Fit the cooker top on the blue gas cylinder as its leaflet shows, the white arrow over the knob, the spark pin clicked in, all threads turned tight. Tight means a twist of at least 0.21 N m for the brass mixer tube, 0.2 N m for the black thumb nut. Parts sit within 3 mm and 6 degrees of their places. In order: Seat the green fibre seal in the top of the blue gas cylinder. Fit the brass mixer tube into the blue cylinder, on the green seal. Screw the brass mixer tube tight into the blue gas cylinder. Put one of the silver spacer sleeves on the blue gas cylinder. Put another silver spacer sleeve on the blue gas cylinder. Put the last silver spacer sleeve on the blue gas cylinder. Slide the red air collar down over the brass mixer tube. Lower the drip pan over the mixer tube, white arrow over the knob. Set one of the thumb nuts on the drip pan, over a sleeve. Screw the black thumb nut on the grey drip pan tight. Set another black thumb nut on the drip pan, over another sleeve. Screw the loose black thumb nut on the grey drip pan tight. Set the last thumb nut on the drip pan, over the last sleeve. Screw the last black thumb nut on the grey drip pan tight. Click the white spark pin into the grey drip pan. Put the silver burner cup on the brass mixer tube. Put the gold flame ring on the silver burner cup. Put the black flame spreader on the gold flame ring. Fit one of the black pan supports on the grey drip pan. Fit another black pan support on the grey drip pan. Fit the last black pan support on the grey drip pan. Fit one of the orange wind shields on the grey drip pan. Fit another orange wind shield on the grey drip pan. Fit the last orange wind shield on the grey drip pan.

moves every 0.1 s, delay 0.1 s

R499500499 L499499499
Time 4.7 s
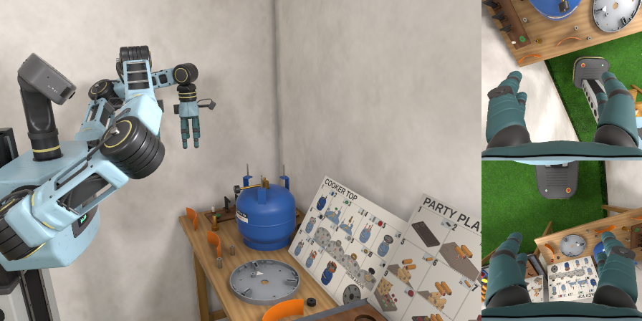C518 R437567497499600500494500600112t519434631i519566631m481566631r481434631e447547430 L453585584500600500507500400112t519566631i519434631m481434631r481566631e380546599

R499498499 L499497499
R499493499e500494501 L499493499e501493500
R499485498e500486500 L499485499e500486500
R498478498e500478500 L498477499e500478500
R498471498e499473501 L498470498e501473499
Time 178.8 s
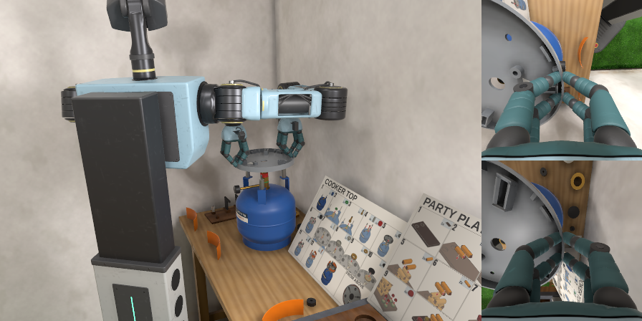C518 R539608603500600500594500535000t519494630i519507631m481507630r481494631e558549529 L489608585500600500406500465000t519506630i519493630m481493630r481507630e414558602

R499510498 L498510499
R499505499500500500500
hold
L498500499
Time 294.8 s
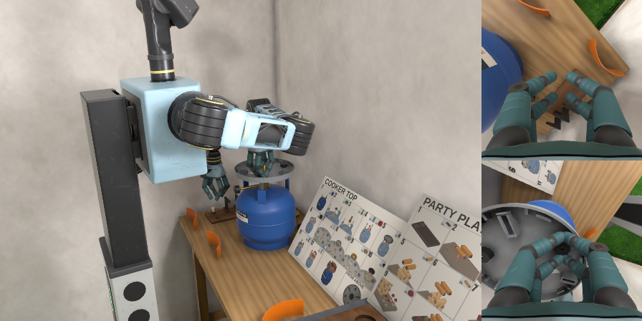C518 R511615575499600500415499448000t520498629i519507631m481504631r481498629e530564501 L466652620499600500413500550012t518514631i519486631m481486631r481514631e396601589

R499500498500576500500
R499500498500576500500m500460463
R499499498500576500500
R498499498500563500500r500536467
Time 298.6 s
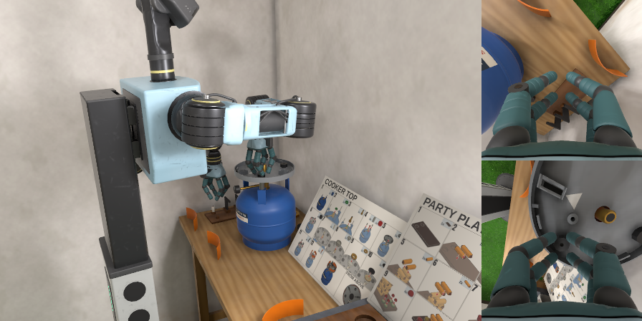C518 R511613575500600500563500578013t519485631i519514631m481515631r481485631e533553501 L466652619499600500413500550012t518514631i519486631m481486631r481514631e396601589

R500507499500428500500
R500504499500448500500
R499502499
hold
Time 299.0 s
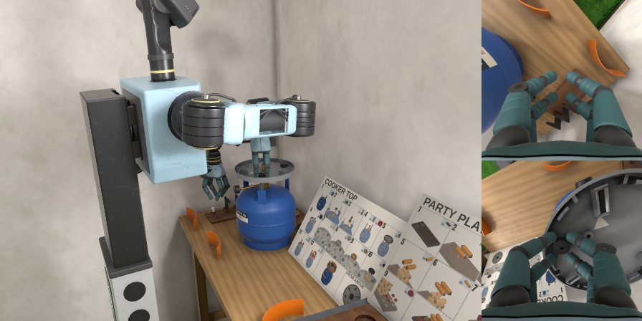C518 R511615575500600501492499600013t519486631i519514631m481515631r481485631e533552502 L466652619499600500413500550012t518514631i519486631m481486631r481514631e396601589

R499500498
Rt500499501
R500500498500500500500
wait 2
Rt500498501
R499500498t500504500i500496500m500495500r500505500
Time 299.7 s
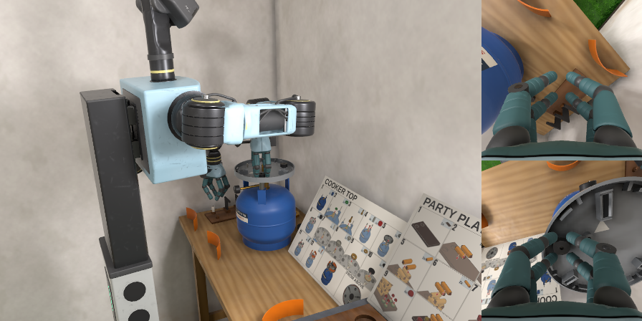C518 R511615575500600500490500599012t518486631i519514631m481515631r481485631e533552502 L466652619499600500413500550012t518514631i519486631m481486631r481514631e396601589

Rt500505500
Rt500505500i500496500r500505500
Rt500505500i500496500m500495500r500505500
Rt500505500i500496500m500495500r500505500
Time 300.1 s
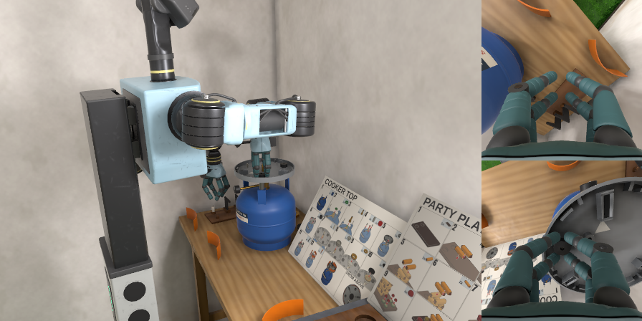C518 R511615575500600500490500599002t518492631i519510631m481510631r481491631e533553501 L466652619499600500413500550012t518514631i519486631m481486631r481514631e396601589

Ri500496500m500495500r500505500
R500500499i500496500m500495500
Rt500506497i500492497m500492496r500509496
Rt500518490i500475485m500474484r500526484
R499500498t500528481i500462470m500461469r500539468
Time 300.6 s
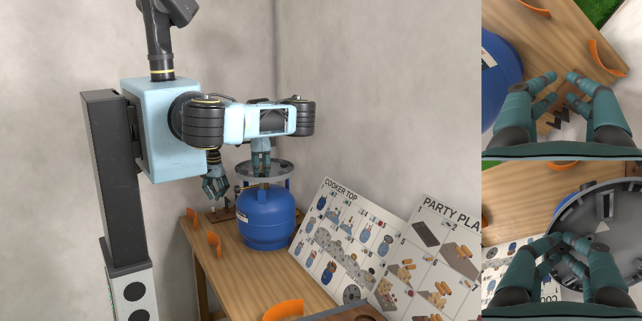C518 R511615575500600500490500599000t519495631i519507631m481506631r481494631e533553502 L466652619499600500413500550012t518514631i519486631m481486631r481514631e396601589

R499500498500513500500t500527480i500462466m500462465r500539464e499505501
R499500498500536500500t499526482i500464469m500464469r500537468
R499500498500557500500t499521486i500470477m500470477r500531476
R499500498500570500500i500469477m500469477r500532476
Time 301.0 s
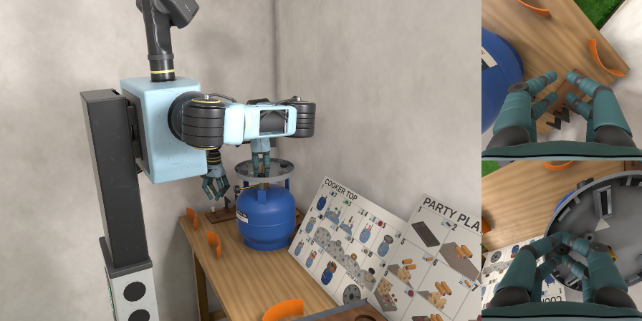C518 R511615575500600500511500599000t519498629i519504630m481503630r481497630e532554501 L466652619499600500413500550012t518514631i519486631m481486631r481514631e396601589

R499500499500574500500t499524484i500466473m500466472r500535471
R500500499501575500500t499526481i500463468m500463467r500538466
R500500499501575500500t499527480i500461465m500462465r500539464
R500500498501576500500
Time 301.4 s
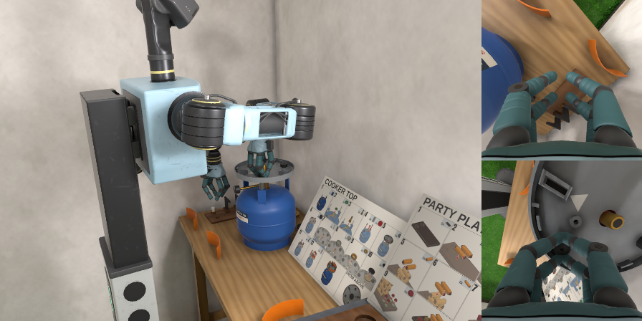C518 R511615575500600500581500559000t519498629i519505630m481503630r481497630e532555501 L466652619499600500413500550012t518514631i519486631m481486631r481514631e396601589

R500500498500576500500e498509500
R500500498500576500500
R500500498500576500500
R500500498500576500500
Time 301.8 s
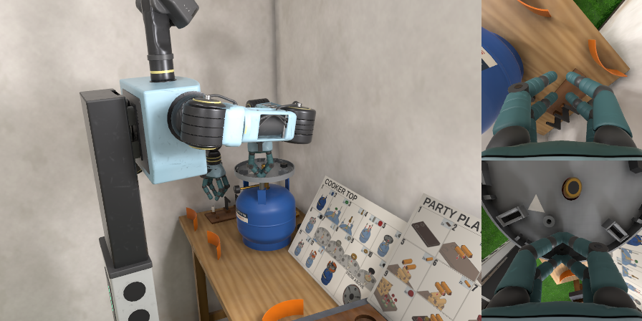C518 R511615575500600500597500477000t519499629i519505630m481503630r481497630e532558501 L466652620499600500413500550012t518514631i519486631m481486631r481514631e396601589

R500500498500576500500
R500500498500575500500
R500500498500575499500
R500500498500575499500i500460464e496511500
